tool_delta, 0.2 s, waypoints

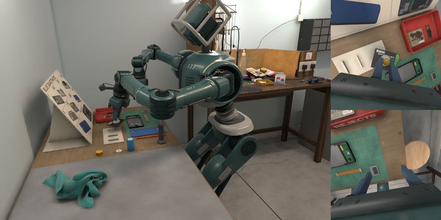R -154 415 1378, 0 100 -1, -25 1 97, 83. L -246 412 1099, -29 92 25, 34 -15 93, 17. Base. Camera 480, -1 33 94, 100 4 0

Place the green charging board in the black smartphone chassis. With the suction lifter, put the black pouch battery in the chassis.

R494509498499499500527 L497512501491496528484 B500500500
